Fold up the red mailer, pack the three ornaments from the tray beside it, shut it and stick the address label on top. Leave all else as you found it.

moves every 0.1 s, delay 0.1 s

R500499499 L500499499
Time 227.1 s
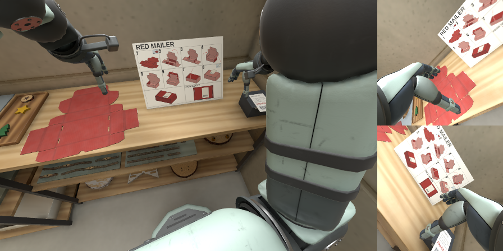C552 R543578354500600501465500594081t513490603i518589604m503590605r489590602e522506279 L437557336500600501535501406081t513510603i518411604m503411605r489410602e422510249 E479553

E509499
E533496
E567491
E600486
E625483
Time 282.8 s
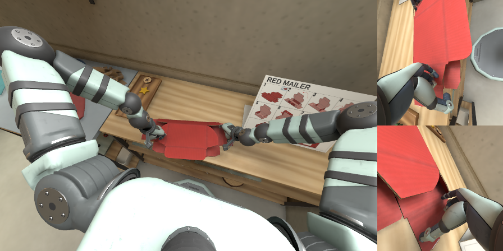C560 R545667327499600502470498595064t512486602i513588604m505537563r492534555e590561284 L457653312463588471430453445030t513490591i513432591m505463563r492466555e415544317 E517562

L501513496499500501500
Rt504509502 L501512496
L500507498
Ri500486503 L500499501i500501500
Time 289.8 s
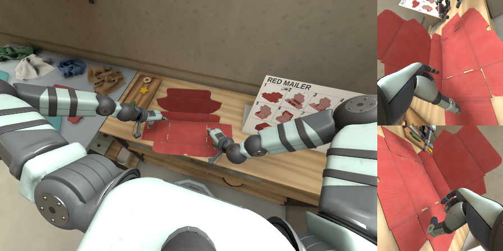C561 R524654313494598518468481593025t513514591i513565592m505537562r492534555e586558285 L460652335496600507411499455061t513511603i512411604m505463563r492466555e390557299 E518562

R458503481507499503500t500497499i500503499 L534517506505516501500e540502539
R451508482507499502500e463536517 L536518509504518501500e542508536
R449512484507499502500e459541513 L534518510503517501500
R449514486506500503500e457540509 L525517506503512500500
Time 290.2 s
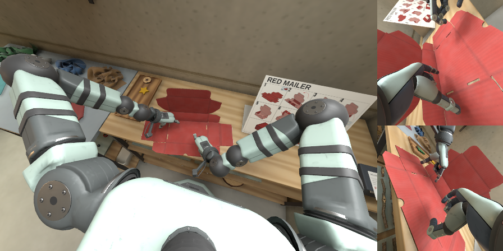C561 R506656307491596527467472590029t513511590i513568591m505537563r492534555e575569291 L474660338495599515403499476061t513511603i512411604m505463563r492466555e406557315 E517562

R450514486505500503500 L513517502502507499500
R454513487505500502500 L504517500
R461511489505500501500 L500517499
R477507493503500501500 L500512499
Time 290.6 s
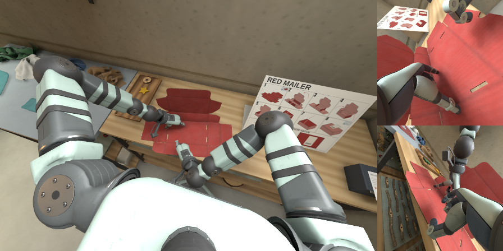C561 R486662302488593534469464588029t513511591i513568591m505537563r492534555e557585294 L479667340498598517401500485062t513512603i512411603m505463563r492466555e415562321 E517562

R492503497 Li501500500
Lt501497501
Lt502496501i503499500
Lt503495502
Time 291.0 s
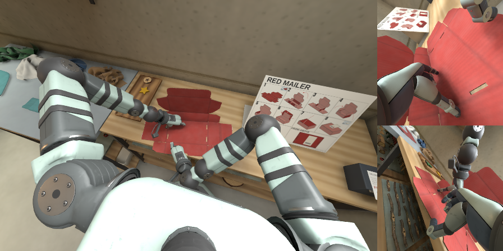C560 R482664302488593535469462587029t513511591i513568591m505537563r492534555e551589295 L480667341499598518401502485064t511514602i511412603m505463563r492466555e416563323 E517562

Li504499500
Lt503494503i504499500
hold
Lt503493502
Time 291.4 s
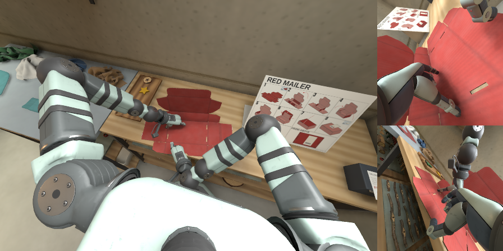C560 R482664302488593535469462587029t513511591i513568591m505537563r492534555e551589294 L480667341499598518401502485064t512514602i512412603m505463563r492466555e416563322 E517562

L498509498499500502500t503492502i504501500
Lt503491502i504502501
Lt503490503i504504502
L498510498t503490503i503506503
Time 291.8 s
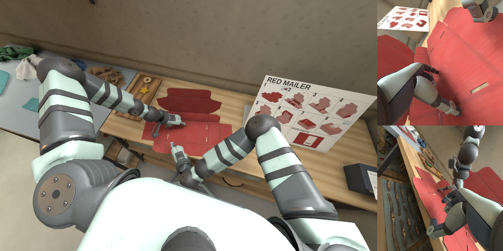C560 R482664302488593535469463587029t513511591i513568591m505537563r492534555e551589294 L480667341498598518401501485064t512513602i512411603m505463563r492466555e416563322 E517562

Li503509503
Lt503489503i504509502
Li504510503
L497510498t504488504i504510503
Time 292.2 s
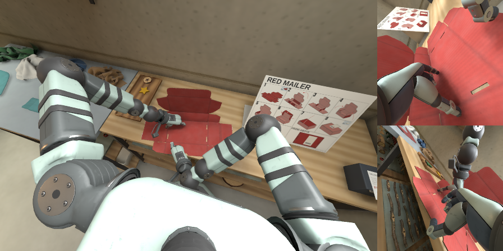C560 R482664302488593535469463587029t513511591i513568591m505537563r492534555e551589294 L480667341499598518401502485064t512514602i513412604m505463563r492466555e416563322 E517562

Lt504487504i504512503
Lt503486504
Lt503486504i504512503
Lt502485504i503512503
L497512497
L497514497t502484505
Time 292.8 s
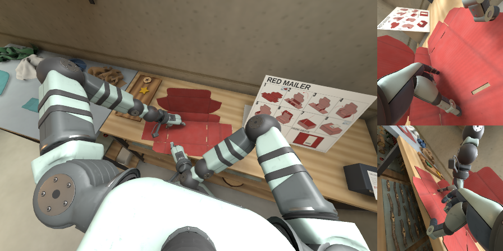C560 R482663302488593535469463587029t513511591i513568591m505537563r492534555e551589294 L480667341499598518401502485063t513514602i513413604m505463563r492466555e416563322 E517562

hold
L496515498t504482505
Lt504482505
hold
Lt504481505i504512503
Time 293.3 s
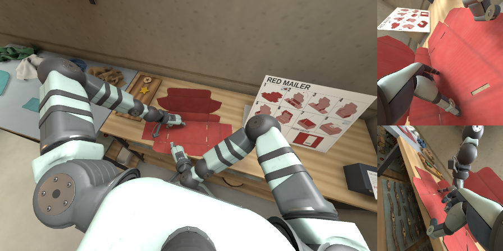C560 R482664302488593535469462587029t513511591i513568591m505537563r492534555e551589295 L481667341500598518401503485062t512513602i512414604m505463563r492466555e416564323 E517562

hold
Lt504480505
hold
Lt504479505
hold
Lt505478505i505512503
Lt505478504
hold
R501501501
R502508502501500500500
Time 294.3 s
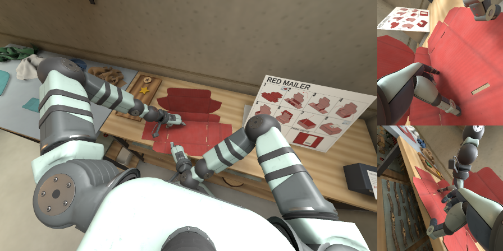C560 R482664302488593535469462587029t513511591i513568591m505537563r492534555e551589295 L481667341499598518401502484063t513513602i513413604m505463563r492466555e416564323 E517562

R503516504502500501500 Lt504477505
R503519507 Lt504476505
R503516510501500501500
R503510512
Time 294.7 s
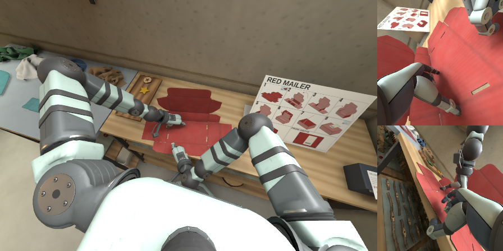C560 R483670304487592537469460586029t513511591i513568591m505537563r492534555e545587295 L481667341499598518401502484062t513513602i513413604m505463563r492466555e416564323 E518562

R502503514
R502495513
R502489510499500499500 Lt505476505
R501484508497500499500
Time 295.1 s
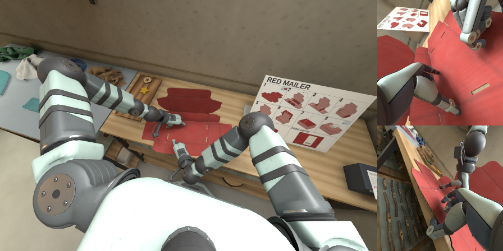C560 R483670309486592538469460586030t514510591i513568591m505537563r492534555e545587295 L481667341499598518401502484062t512512603i513413604m505463563r492466555e416563323 E517562

R501479510495500499500 Lt505475505
R503477515494500498500t498503499
R507478519492500497500t498503499
R516482524491500497500
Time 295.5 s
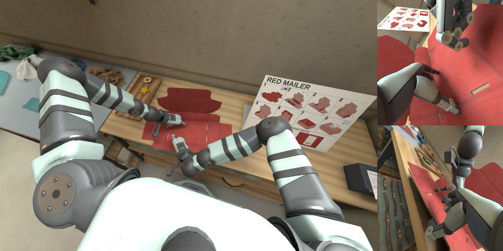C560 R484662312489595530468468589032t515508591i513568591m505537563r492534555e560590294 L481667341499598518401502484062t512512603i513413604m505463563r492466555e416563323 E517562

R524488526490500496500t497504498
R530494523491500496500t496504498
R534499518491500496500
R531501516t496502498
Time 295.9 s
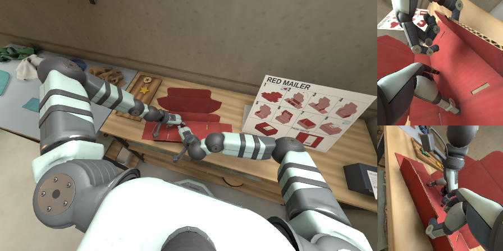C560 R493658320494598517467482593029t514511591i513568591m505537563r492534555e575605284 L481667342499598518401501484061t512512603i513413604m505463563r492466555e416563323 E518562

R527502517t496502499 Li504513503
R522505519t496501499
R518509522t496501499
R513513521
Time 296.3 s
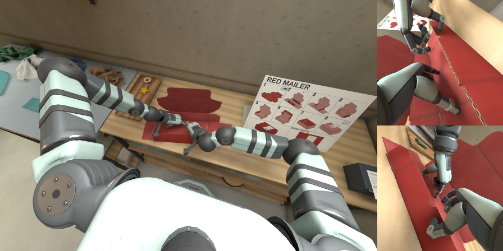C560 R503660326495599513467486593028t513512590i513568591m505537563r492534555e582602281 L480667342499598518401501484061t512512603i513413604m505463563r492466555e416563323 E517562

R509515518t497500499e501501499
R506511512
R506509509
Rt496500499
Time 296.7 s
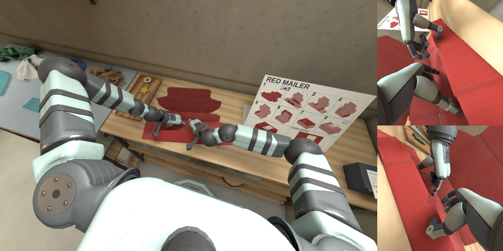C560 R505662331495599513466486593029t514511590i513568591m505537563r492534555e583601282 L480667342498598519401501484061t512511603i512412604m505463563r492466555e416564324 E517562

Rt495501499
hold
Rt494501499
hold
Lt507477504i505513503
Rt494502499
hold
Rt493502499
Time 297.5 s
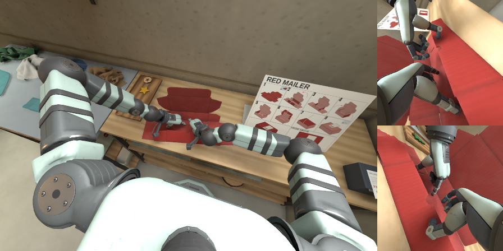C560 R505662331495599513466486593030t514510591i513568591m505537563r492534555e583601282 L480667342498598519401501484061t512511603i512412604m505463563r492466555e416563324 E517562

hold
Rt493503499 Lt507477504
hold
Rt493503499
hold
Lt508478504
Rt493503499 Li506513503
R505508506
R505501500
R505492493t493503499
R504481489500499500500
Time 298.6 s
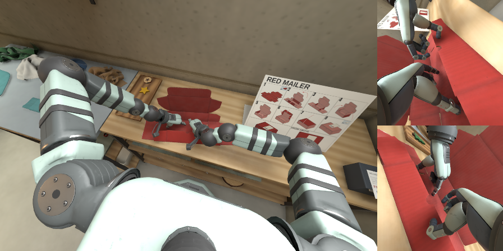C560 R505661330495599513467486593029t512511590i513568591m505537563r492534555e583601282 L481667342498598519401501484061t513511603i513412604m505463563r492466555e417563324 E517562

R504472486e504496499 Li504513503
R510471489t500501500e507494498
R517475494t503499500e511490497 Lt506478504
R514484499t505498501e509491498 Lt505478504
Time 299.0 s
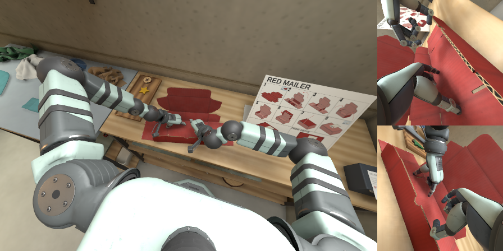C560 R507652324495599513466486593027t507513590i513568591m505537563r492534555e586599280 L480667342498598518401501484062t514512603i514413604m505463563r492466555e416563323 E517562

R506494500t505498501 Lt505479504i503513503
hold
Lt504480504
hold
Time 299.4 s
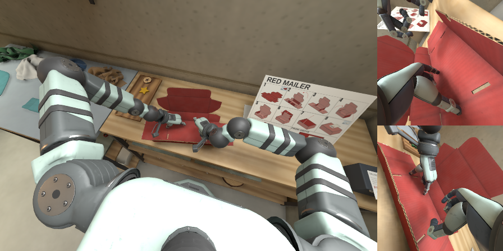C560 R510647324495599513466486593029t512511591i513568591m505537563r492534555e588597280 L480667341499598518401502485062t514512603i514413604m505463563r492466555e416563323 E517562

Lt504481504
Lt504482504
R500501501 Li503512503
Lt504483504
hold
Lt504484504
hold
Lt503485504
L495515497
Lt503485504
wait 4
R513505507500497500500
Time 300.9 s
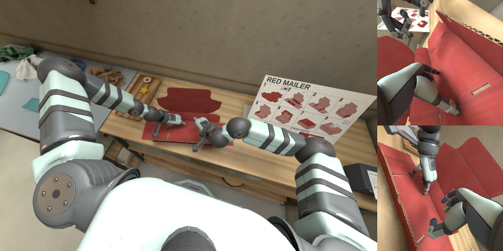C560 R510648324495599513466486593029t513511591i513568591m505537563r492534555e588597280 L481667341499598518401502485062t512513602i513414604m505463563r492466555e416564323 E517562

R527509514500494500500
R539512519501491501500
R544513522502489501500
R547515523502488501500e526496474
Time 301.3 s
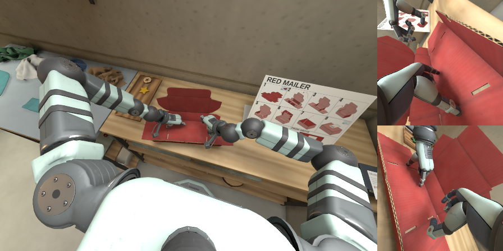C560 R522651330494599513457486589029t513511591i513568591m505537563r492534555e597596273 L481667341499598518401502485062t512513602i513414604m505463563r492466555e415564323 E518562

R547515524501488501500e519498479
R547515524501488501500
R544515524501489501500
R534517523501491500500
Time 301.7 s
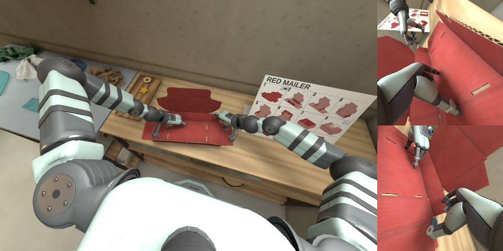C560 R542658339490599513442484580029t513511591i513568591m505537563r492534555e605594265 L480667341499598518401502485062t512513602i513414604m505463563r492466555e415564323 E518562

R518517522501494500500
R499515517
R485511511
R480505501499500500500
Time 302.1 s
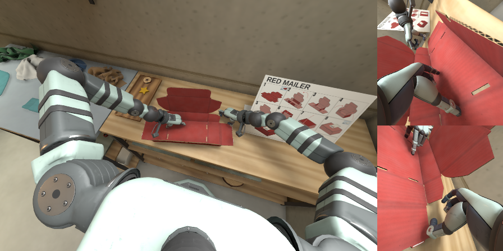C560 R547664347489599513437483575029t513511591i513568591m505537563r492534555e603594267 L480667341499598518401502485062t512513602i513414604m505463563r492466555e415564323 E517562

R480498493500500501500e497506500
R483494484504501503500e507509487
R484495476507503506500e513512477
R480496475509505508500e511516475
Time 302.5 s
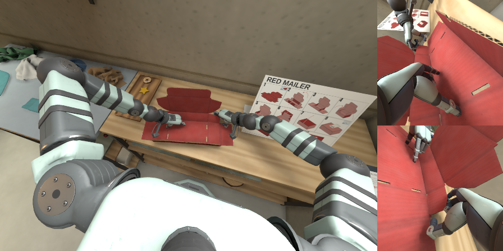C560 R540662344487598517438478576029t513511591i513569591m506536561r492534555e602597267 L480667341499598518401502485062t512513602i513414605m505463563r492466555e415563323 E518562

R474496480509506508500e504519479
R465494487507508505500i500501500
R456494493503509502500 Lt504487503i505510502
R459498502501511499500i499504500
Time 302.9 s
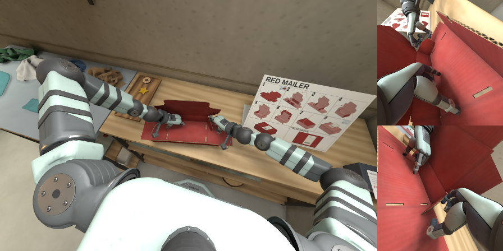C560 R529661337481594529450465579028t513511591i513566591m505537563r492534555e603604259 L480667341500598519401503485058t512511603i513418606m505463563r492466555e413564323 E517562

R466504509500511499500i500503500
R475507516500511499500e473517516
R481506517500510500500e475514513
R489504511500506500500e484508508
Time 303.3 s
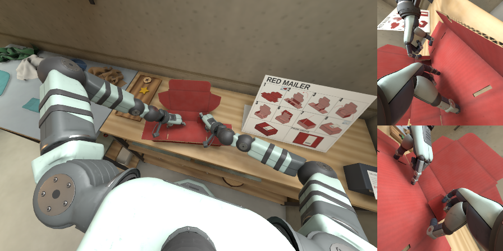C560 R518663341486594532463465586030t513511591i513569591m505537563r492534555e594610265 L481667341499598518401502485057t512510603i514417605m505463563r492466555e416563323 E518562

R497501503 Lt504490502
R508498493500496499500i500499501 Li503509502
R517496485500491500500 Lt504491502
R526495483500487500500
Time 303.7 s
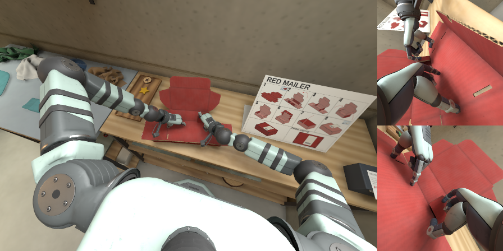C560 R518662341486594532463465586029t513511591i513569592m505537563r492534555e592612266 L481667341499598518401502485057t513510603i514417605m505463563r492466555e416563323 E518562

R532494484500486500500e531482479 Li502509502
R533491482500488500500e530482475 Lt504492502
R531487478501491501500e528482472
R525486478501493501500i500500499e524483473 Lt505492502
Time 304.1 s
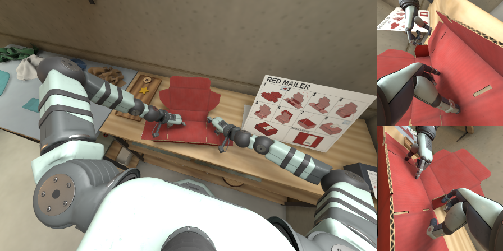C560 R530659333481593530448464578029t513511591i513568592m505537563r492534555e604604258 L481667341499598518401502485058t512510603i513417605m505463563r492466555e415563323 E517562

R519489481501495501500
R510494489500497501500 Lt505493502
Lt505493501
hold
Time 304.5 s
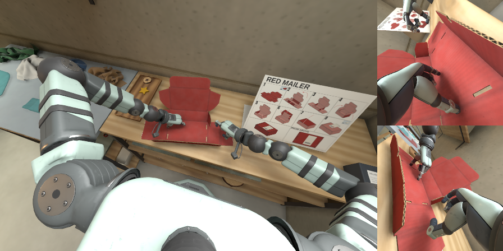C560 R537655326477593530444462574029t513511591i513568591m505537563r492534555e612599248 L481667342499598518401502485058t512510603i513417605m505463563r492466555e415563323 E517562

Lt504494501
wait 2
R499500502 Lt504496501
Lt504496500i502509502
hold
Lt504497500
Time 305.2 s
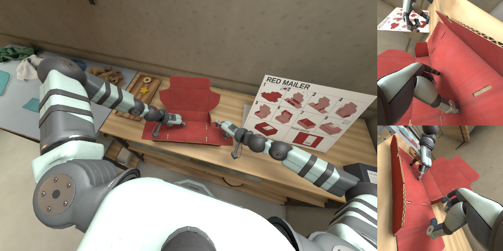C560 R537655326477593530444463574029t513511591i513568591m505537563r492534555e612599249 L481667341499598518401502485058t512510603i513417605m505463563r492466555e415563323 E517562

hold
Lt505497500
Li502508501
hold
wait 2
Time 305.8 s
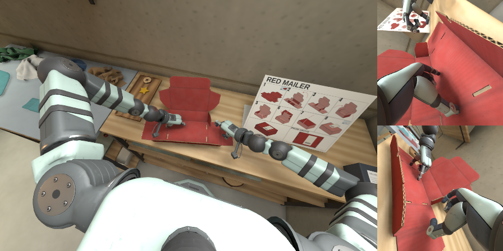C560 R537655326477593530444463574029t513511591i513568591m505537563r492534555e612599249 L481667341499598518401502485058t512511602i513417605m505463563r492466555e415563323 E518562

R506497494499494495500t500499500 Lt505495501
R513494486497489491500t500496502i500503503
R517492482496487489500t500492506i500507507 Li503509502
R517492481496486488500t500490510i500510510
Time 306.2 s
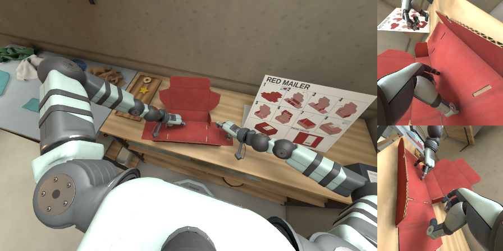C560 R540653323481594527437467570031t513510591i513569592m505537563r492534555e614595248 L481667341499598518401502485058t512511602i513416605m505463563r492466555e415563323 E518562

R518494482496485488500t501491511i500507510
R519500482497485489500t500495507 Lt505494502
R520513481500485491500t500498503i500502503
R519525478504485493500i500501501
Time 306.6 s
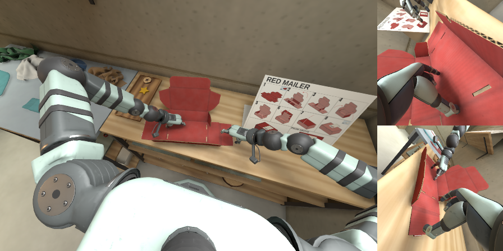C560 R548651315492598519419483556047t513499603i513580604m505537563r492534555e617586246 L481667341499598518401502485058t512510602i513416605m505463563r492466555e415563323 E517562

R511528473507486495500e504509477
R498521471508488497500t500499500
R484512479506491498500
R475505491503494498500
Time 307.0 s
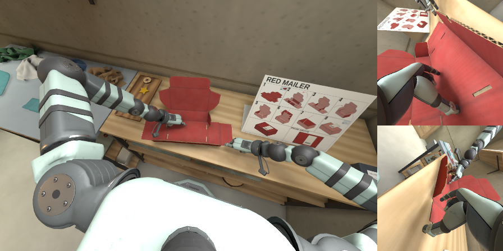C560 R552661304495596526408486537048t513499604i513581605m505537563r492534555e619588237 L481667341499598518401502485058t512510602i513417605m505463563r492466555e415563323 E517562

R474500507500495499500 Lt504495501
R479497519498494500500
R487495529496494501500
R492493534494493502500 Lt504496500
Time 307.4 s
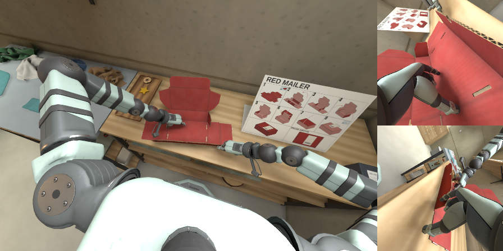C560 R543661305494596527405486528048t513498604i513581605m505537563r492534555e616590244 L481667341499598518401502485058t512510602i513416605m505463563r492466555e416563323 E518562

R489493534492492502500
R482494531491492501500e478499540 Lt504497500
R475496524490493501500i499502499
R470498516490493501500
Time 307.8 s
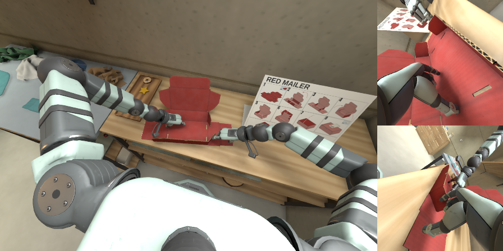C560 R538659317489598516403486519047t513498604i513579605m505537563r492534555e609589261 L481667341499598518401502485058t512511602i513416605m505463563r492466555e415563323 E517562

R469500504492495501500i499503499
R470502495494497501500 Lt504496501
R475504488 Lt504495501i502509502
R481505486498499500500i500502500
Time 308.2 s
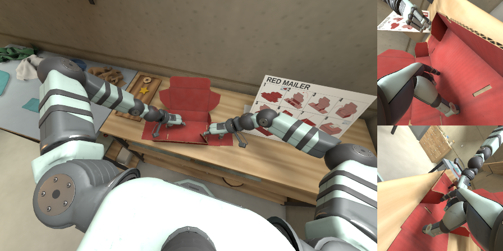C560 R526659320486599504402486513048t513498604i512580604m505537563r492534555e600590272 L481667341499598518401502485058t512511602i513417605m505463563r492466555e415563323 E518562

R489503491
R498501498
R510499509
R521497517e503496498
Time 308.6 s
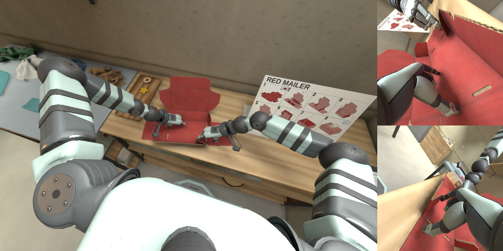C560 R521660316486599502402486513049t513498604i512582604m505537563r492534555e599591273 L481667341499598518401502485058t512510602i513416605m505463563r492466555e416563323 E517562

R531495517500501500500 Lt505495502
R538495512500502500500i501499500
R538493509500504500500
R532492506500506500500
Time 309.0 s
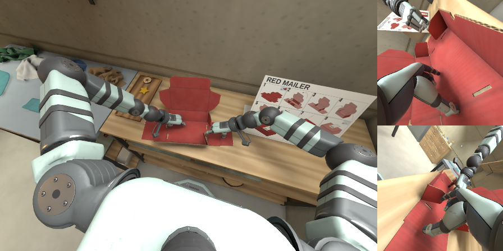C560 R533658322486599502402486514049t513498604i512582604m505537563r492534555e602588271 L481667341499598518401502485058t512511602i513417605m505463563r492466555e416563323 E518562

R519494504
R506498502500502500500
Lt505495501
Lt505496500
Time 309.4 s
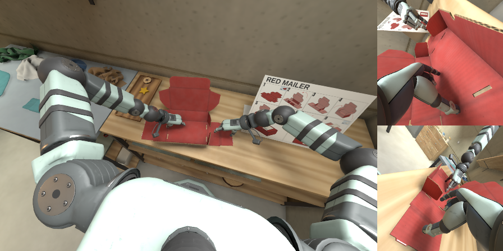C560 R542656323486599503403486519048t513498604i513581604m505537563r492534555e606586267 L481667341499598518401502485058t512510603i513417605m505463563r492466555e415563323 E517562

hold
hold
hold
R499501500 Li503509502
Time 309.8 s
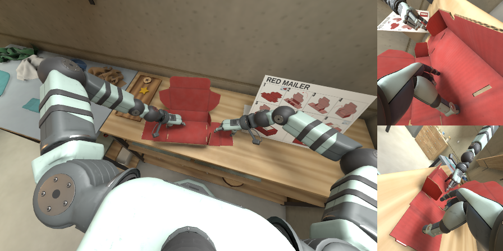C560 R542656323486599503403486520048t513498604i513581604m505537563r492534555e606586267 L481667341499598518401502485058t512511602i513417605m505463563r492466555e416563323 E518562

hold
hold
Lt505495501
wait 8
Lt504495502
hold
hold
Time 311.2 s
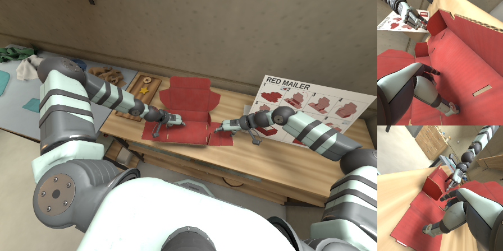C560 R542656323486599503403486520048t513498604i513581604m505537563r492534555e606586267 L481667341499598518401502485058t512511602i513417605m505463563r492466555e416563323 E518562

hold
Lt504495501
hold
R499499501499500499500 L492513498t503493503i501508502
R498492501499502497500 L493503498t501489499i500507496
R496485501499504496500 L493489498t501485493i500510492
